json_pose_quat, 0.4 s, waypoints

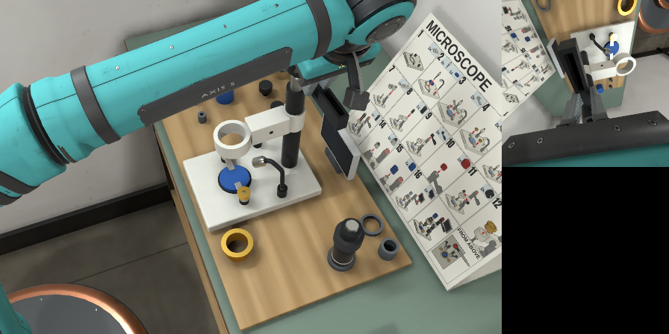R 661 238 312, -9 34 -94, -96 -26 0, 17. Camera 488 -284 864, 8 57 -82, 99 -14 -1
{"arm": {"position": [0.661, 0.238, 0.312], "rotation": [0.108, -0.783, 0.597, 0.141], "gripper": 0.017}}

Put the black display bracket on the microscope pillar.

{"arm": {"position": [0.661, 0.238, 0.293], "gripper": 0.000}}
